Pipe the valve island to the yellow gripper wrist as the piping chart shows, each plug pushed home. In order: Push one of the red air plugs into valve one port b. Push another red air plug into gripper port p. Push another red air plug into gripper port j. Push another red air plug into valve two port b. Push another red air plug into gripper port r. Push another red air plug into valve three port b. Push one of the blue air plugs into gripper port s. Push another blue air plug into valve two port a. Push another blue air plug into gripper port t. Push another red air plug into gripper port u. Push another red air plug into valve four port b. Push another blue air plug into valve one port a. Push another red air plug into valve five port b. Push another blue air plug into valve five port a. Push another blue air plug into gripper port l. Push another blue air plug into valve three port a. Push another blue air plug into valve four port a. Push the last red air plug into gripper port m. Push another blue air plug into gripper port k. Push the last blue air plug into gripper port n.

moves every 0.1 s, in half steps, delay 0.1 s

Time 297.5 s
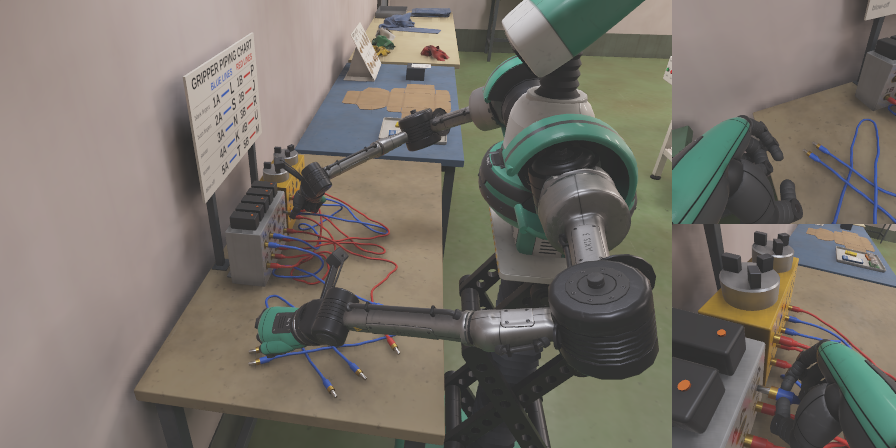C532 R472680553457590507526505596001t517535606i518557609m507545563r490543556l478542551e557623569 L480660416511587548598500478013t518473606i517433608m506457574r490460566l478461559e568590350

R502500502496494489500
R508500498497492484500
R512502498497492484500e497490507
R510500498498494488500
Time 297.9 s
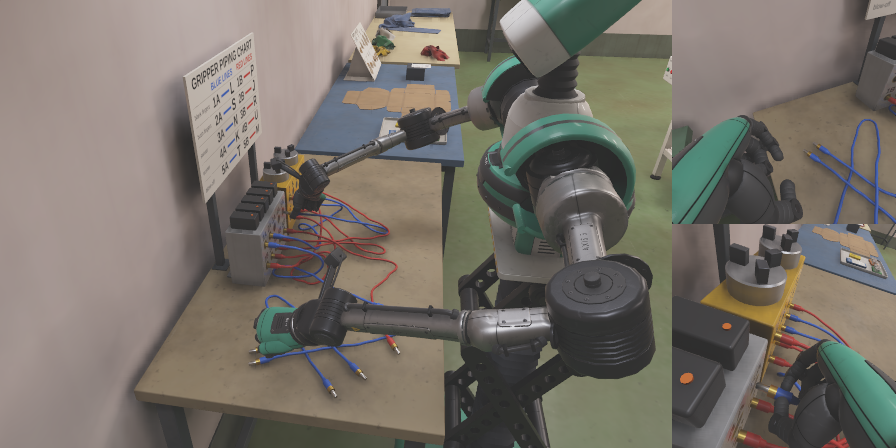C532 R474681553465594503521505598001t519534607i519556609m507545563r490543556l478542551e556622570 L480660416511587548598500478013t518473606i517433608m506457574r490460566l478461559e568590350

R508500500498498492500
hold
hold
hold
